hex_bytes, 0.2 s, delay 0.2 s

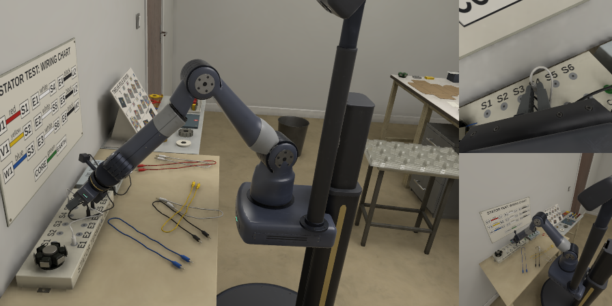R -433 710 1086, -70 71 11, 15 -1 99, 10. Base. Camera 794, 3 42 91, 100 -7 0

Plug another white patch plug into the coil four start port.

7DD804821800800800FF7800800800
